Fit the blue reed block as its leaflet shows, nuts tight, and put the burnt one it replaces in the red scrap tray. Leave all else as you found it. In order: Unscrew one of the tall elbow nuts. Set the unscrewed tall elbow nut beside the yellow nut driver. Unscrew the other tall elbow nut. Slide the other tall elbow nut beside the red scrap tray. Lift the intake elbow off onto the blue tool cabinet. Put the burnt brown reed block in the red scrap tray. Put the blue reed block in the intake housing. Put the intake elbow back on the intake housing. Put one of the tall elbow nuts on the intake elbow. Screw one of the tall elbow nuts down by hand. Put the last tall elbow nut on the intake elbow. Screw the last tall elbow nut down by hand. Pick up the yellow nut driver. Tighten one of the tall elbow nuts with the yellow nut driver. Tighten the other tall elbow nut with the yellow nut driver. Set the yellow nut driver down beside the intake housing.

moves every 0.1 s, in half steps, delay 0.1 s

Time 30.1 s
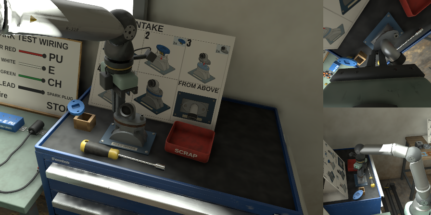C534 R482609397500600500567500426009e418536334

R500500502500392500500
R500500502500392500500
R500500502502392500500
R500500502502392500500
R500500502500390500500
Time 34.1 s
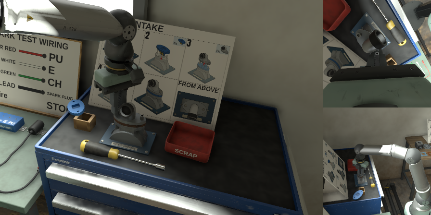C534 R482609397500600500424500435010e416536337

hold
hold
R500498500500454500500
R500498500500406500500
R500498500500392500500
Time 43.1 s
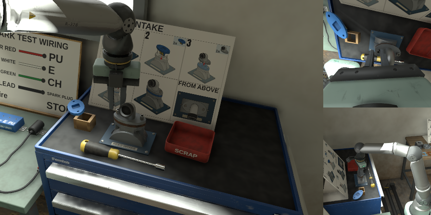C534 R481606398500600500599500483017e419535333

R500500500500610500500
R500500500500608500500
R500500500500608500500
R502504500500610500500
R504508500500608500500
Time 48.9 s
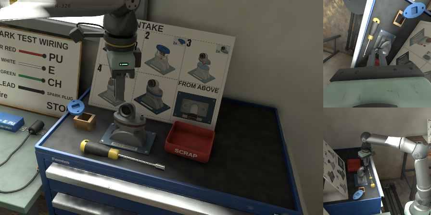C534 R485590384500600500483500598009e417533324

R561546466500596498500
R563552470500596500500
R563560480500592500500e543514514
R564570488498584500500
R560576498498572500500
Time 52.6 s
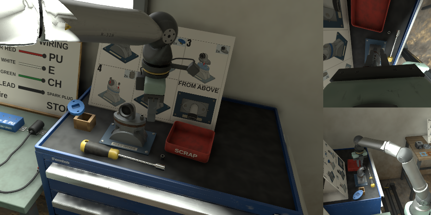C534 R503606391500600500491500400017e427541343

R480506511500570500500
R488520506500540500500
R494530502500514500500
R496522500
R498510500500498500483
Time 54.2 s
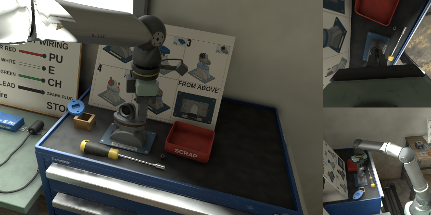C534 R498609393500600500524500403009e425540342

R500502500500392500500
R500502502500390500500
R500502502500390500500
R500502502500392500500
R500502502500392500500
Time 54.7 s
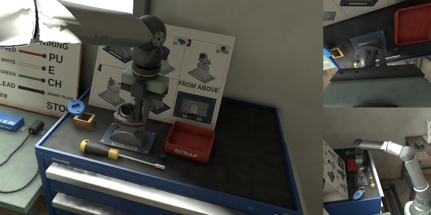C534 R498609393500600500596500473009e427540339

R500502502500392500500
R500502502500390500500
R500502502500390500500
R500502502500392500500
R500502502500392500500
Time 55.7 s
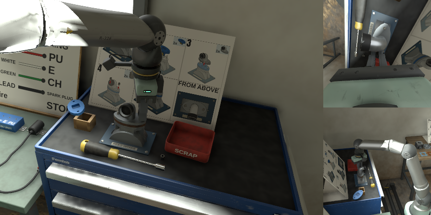C534 R498609394500600499468501595014e432540333

hold
hold
R500498500500508500500
R500492500500546500500
R502488500500588500500
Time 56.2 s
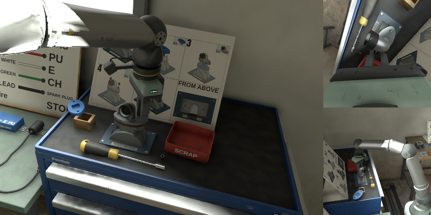C534 R498609394500600500474500596017e432540333

R504488500500606500500
R504490500500608498500
R502494500500608498500
R502498500500608500500
R502500500500608500500
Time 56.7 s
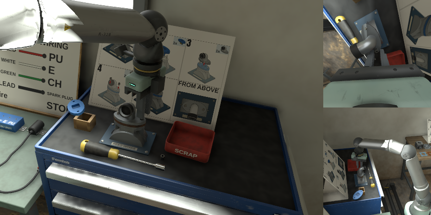C534 R499607393500600500561500579017e430539335

R500500500500608500500
R498500500500610500500
R500500500500610500500
R500502500500608500500
R500500500500608500500
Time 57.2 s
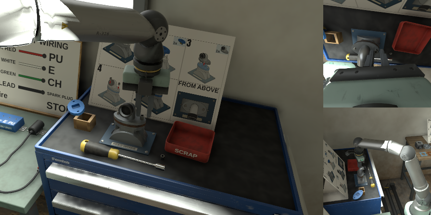C534 R499607393500600500597500476017e428540338

R500500500500608500500
R500502500500608500500
R496504500500610500500
R494508502500608500500
R496512500500608500500
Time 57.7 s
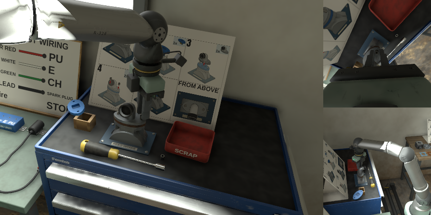C534 R499608394500600500528499404017e425540341

R498514500500610500500
R500508500500608500500
R500502500500600500483
R500500500502562500500
R500500500502522500500
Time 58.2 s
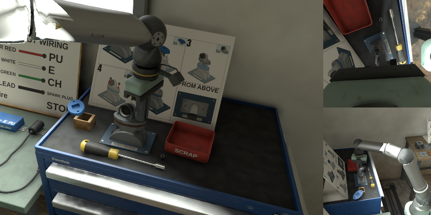C534 R498610393500600500445500417010e424540344

hold
R500500500500492500500
R500500500500456500500
R500500500500420500500
R500500500500404500500
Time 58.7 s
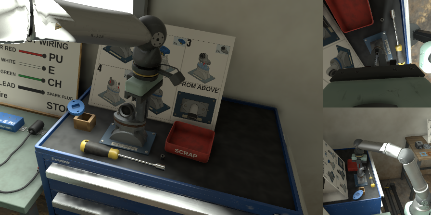C534 R498610394500600500461500408009e424540343

R500500500500402500500
R500500500500402500500
R500500500500402498500
R500500500500402500500
R500500500500400500500
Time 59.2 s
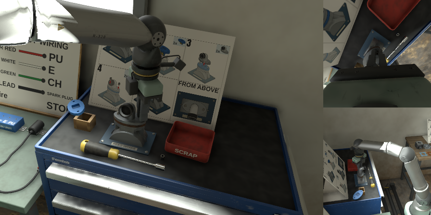C534 R498609393500600500552500415009e426540340

R500500500500400500500
R500500500500402500500
R500500502500402500500
R500500502500402500500
R500500502500402500500
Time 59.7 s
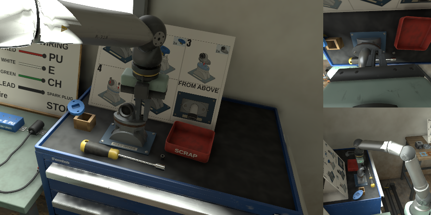C534 R498609393500600500600500493009e428540338

R500500500500400500500
R500500500500400500500
R500500502500402500500
R500500502500402500500
R500500500500402500500
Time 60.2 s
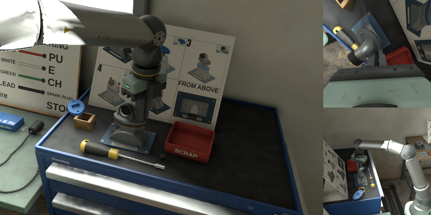C534 R498609393500600500563500577009e430539335

R500500500500402500500
R500500500500402500500
R500500500500400500500
R500500500500408500500
R500500500500444500500
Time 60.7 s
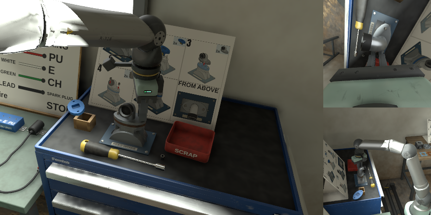C534 R498609394500600500474500597009e432539333

hold
R500500500500496500500
hold
hold
R500500500500502500510
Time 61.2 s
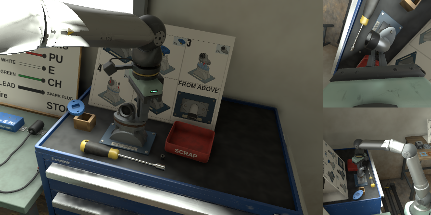C534 R498609394500600500458500591009e433539332

R500500500500502500508
hold
hold
R500500500500506500500
R500494500500546500500
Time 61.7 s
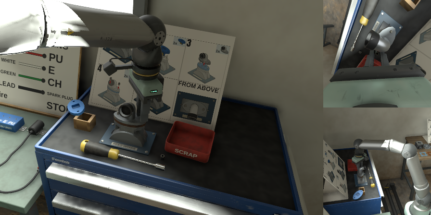C534 R498609393500600500460500592017e433539332

R502488500500588500500
R504486500500606500500
R504490500500608500500
R504494500500608500500
R502498498500608500500
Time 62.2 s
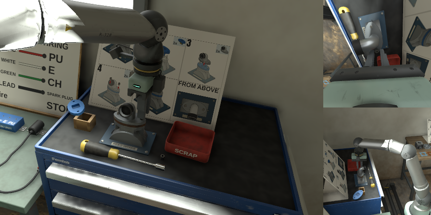C534 R499607394500600500544500590017e431539334

R500500500500608500500
R500500500500610500500
R500502500500610500500
R500502500500608500500
R500500500500608500500
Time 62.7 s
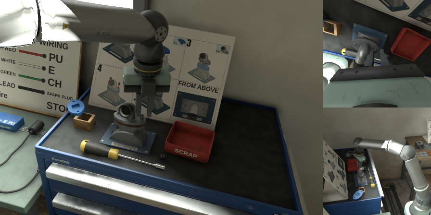C534 R499607393500600500600500507017e429540337

R500500500500608500500
R500500500500608500500
R500500500500608500500
R498504500500608500500
R494508500500608500500
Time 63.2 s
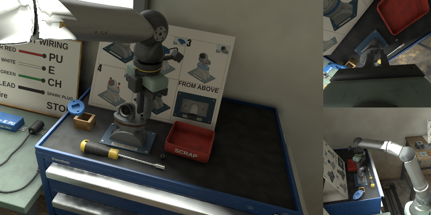C534 R499607393500600500556500417017e427540340

R496512502500608500500
R498514502500610500500
R500510500500610500500
R500502498500602500483
R498500500502562500500
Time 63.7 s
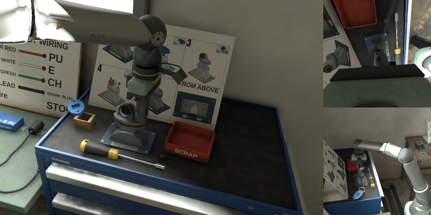C534 R498609393500600499457499410013e424540343

hold
R500500502500502500500
R500500502500492500500
R500500502500458500500
R500500502500420500500
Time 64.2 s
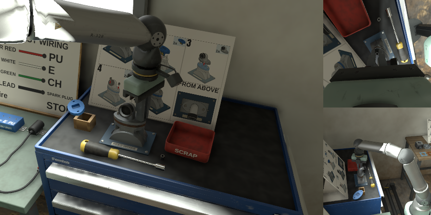C534 R498609393500600500447500415009e424540344

R500500500500402500500
R500500500500400500500
R500500500500400500500
R500500500500400500500
R500500500500402500500
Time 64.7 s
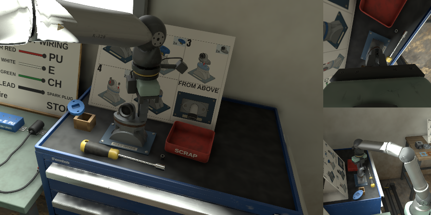C534 R498609394500600500544500410009e426540340

R500500500500402500500
R500500500500402500500
R500500500500402500500
R500500500500402500500
R500500500500400500500
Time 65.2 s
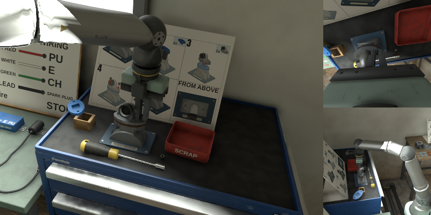C534 R498609394500600500597500474009e428540338

R500500500500400500500
R500500500500402500500
R500500500500402500500
R500500500500402500500
R500500500500402500500
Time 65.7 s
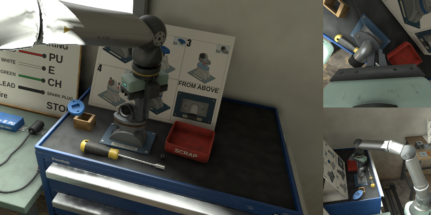C534 R498609394500600500571500571009e430539335

R500500500500400500500
R500500500500400500500
R500500500500402500500
R500500500500402500500
R500500500500408500510
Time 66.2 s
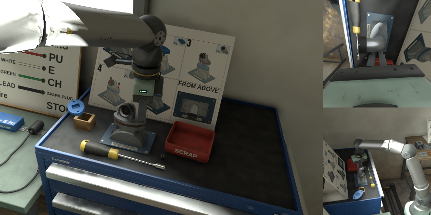C534 R498609393500600500493500600009e432539333

R500500500500444500508
R500500500500482500500
hold
R500498500500508500500
R502492500500546500500
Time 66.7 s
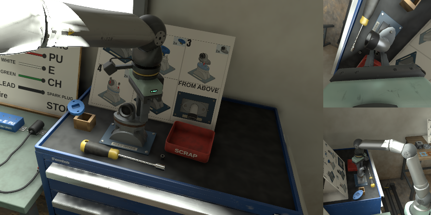C534 R498609393500600500460500591017e433540332

R502488500500588500500
R502488500500606500500
R506490500500608500500
R504494500500610500500
R500498500500610500500
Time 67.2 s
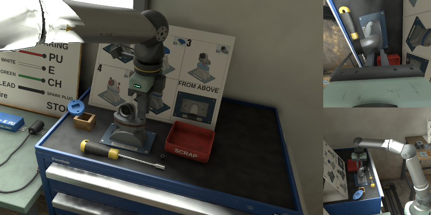C534 R499606393500600500544500590017e431540334

R500500500500608500500
R500500500500608500500
R500500500500608500500
R500500500500608500500
R500502500498608500500
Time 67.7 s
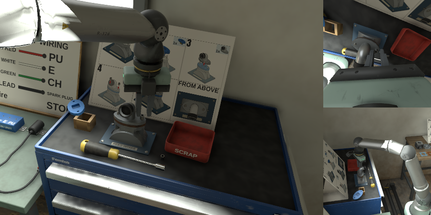C534 R499606393500600500600500507017e429539337

R500500500498608500500
R500500500500608500500
R500502500500610500500
R498504500500610500500
R496508502500608500500
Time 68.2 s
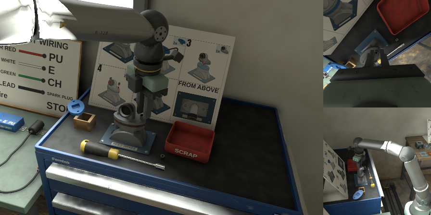C534 R499607393500600500556500417017e427540340

R496512500500608500500
R498514500500608500500
R498508500500608500500
R500502500500602500483
R500500500500562500500
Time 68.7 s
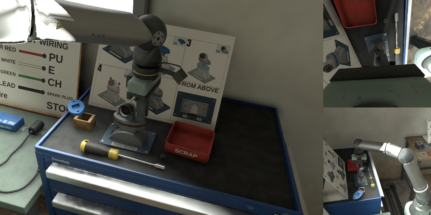C534 R498609394500600500457500410017e424540343

R500500500500520500500
hold
hold
hold
R500500500500458500500
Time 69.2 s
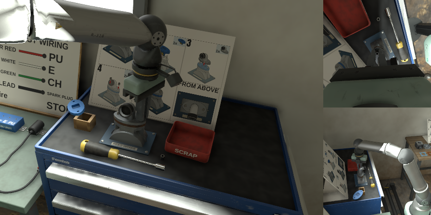C534 R498609393500600500442500419009e424540344

R500500500500416500500
R500500500500402500500
R500500500500402500500
R500500500500402500500
R500500500500402500500
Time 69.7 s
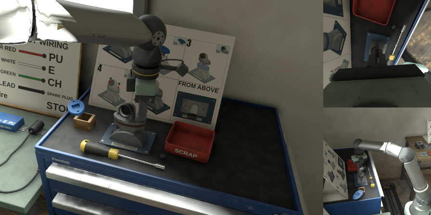C534 R498609393500600500517500401009e425540341

R500500500500402500500
R500500500500402500500
R500500500500402500500
R500500500500400500500
R500500500500400500500
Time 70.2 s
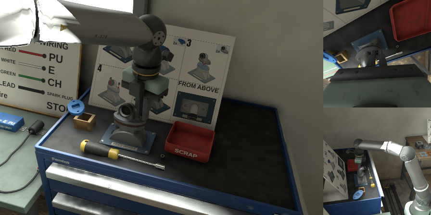C534 R498609394500600500594500465009e428540338

R500500500500402500500
R500500500500402500500
R500500500500402500500
R500500500500402500500
R500500500500400500500
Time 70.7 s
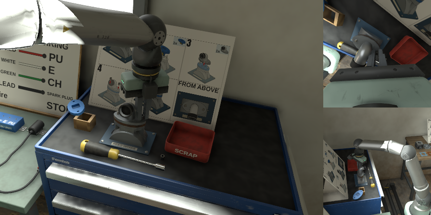C534 R498609394500600500583500556009e430539335

R500500500500402500500
R500500500500402500500
R500500500500402500500
R500500500500402500500
R500500500500400500500
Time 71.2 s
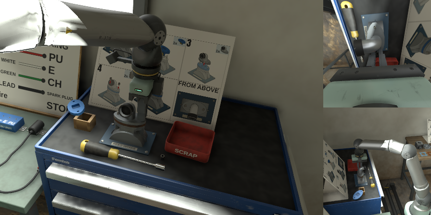C534 R498609393500600500512500599009e431539334

R500500500500408500510
R500500500500444500508
R500500500500482500500
hold
R500498500500508500500
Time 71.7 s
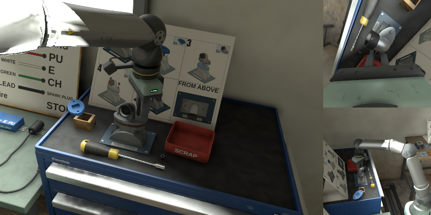C534 R498609393500600500459500591017e433539332

R502494500500546500500
R502488500500588500500
R502488500500606500500
R504490500500608500500
R504494500500608500500
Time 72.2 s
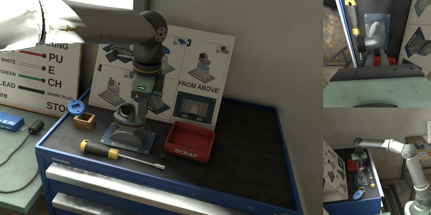C534 R499607393500600500524500597017e432539333

R502498500500608500500
R500500500500608500500
R500500500500610500500
R500500500500608500500
R500500500500608500500
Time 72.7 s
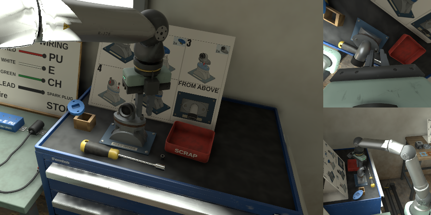C534 R499606393500600500596500528017e430539336

R500500500500608500500
R500500500500608500500
R500500500500610500500
R498502500500610500500
R496504500500608500500
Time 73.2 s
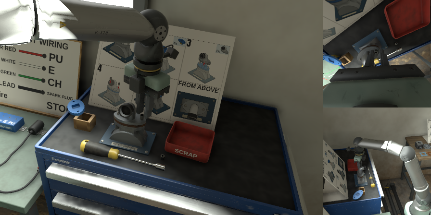C534 R499606393500600500572500430017e427540339

R496508502500608502500
R498512502500608500500
R498514500500608500500
R498508500500608500500
R500504500500602500483
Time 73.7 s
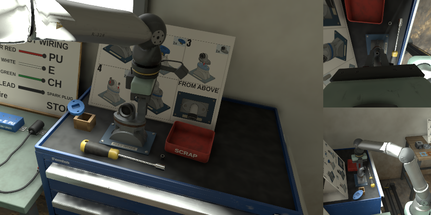C534 R498609394500600500476500403017e425540342

R500500500500562500500
R500500500500520500500
hold
R500500500500492500500
R500500500500458500500
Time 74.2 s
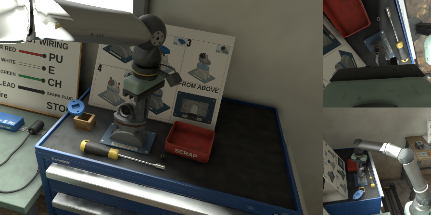C534 R498609394500600500443500418009e424540343

R500500500500420500500
R500500500500404500500
R502500500500402500500
R502500500500402500500
R500500500500402500500
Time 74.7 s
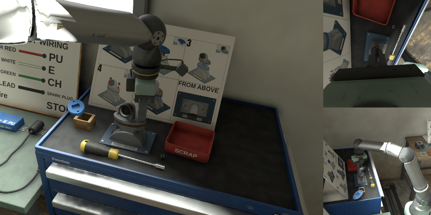C534 R498609393500600500526500403009e426540341

R500500502500400500500
R500500502500402500500
R500500502500402500500
R500500502500400500500
R500500502500402500500
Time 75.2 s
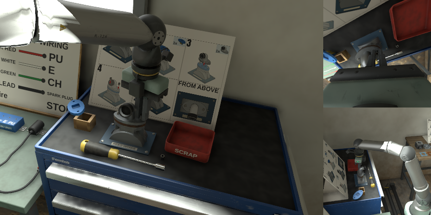C534 R498609393500600500594500466009e428539338

R500500502500402500500
R500500502500400500500
R500500502500400500500
R500500502500402500500
R500500502500402500500
